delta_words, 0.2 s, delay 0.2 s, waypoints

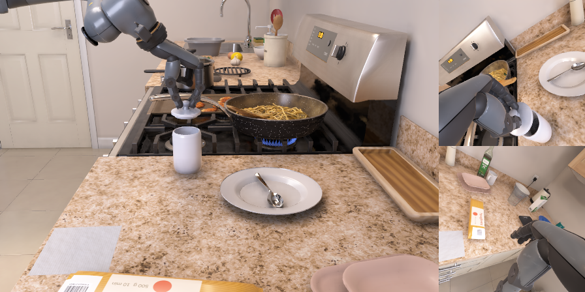R -366 148 450, 0 100 0, 72 0 -69, 96, tips 17 -13 122, 29 106 123, 6 107 125, -18 107 121. L -72 225 843, 0 100 0, -91 0 -41, 10, tips 17 -32 123, 25 -59 125, 6 -59 125, -14 -42 57. Camera 1302, 0 36 93, 100 0 0

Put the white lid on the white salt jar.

R right 0 L down 4 tipaway 0 close 10t501493498i500505499m500504498r500501500
